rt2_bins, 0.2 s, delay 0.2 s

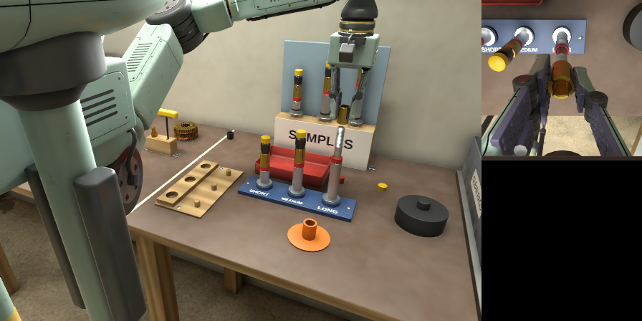R 637 -277 1000, 0 0 -100, 0 -100 0, 22. Base. Camera -61 -374 1236, 80 38 -47, 43 -90 -1

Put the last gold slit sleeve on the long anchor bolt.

0 128 128 110 128 128 128 255 128 128 128
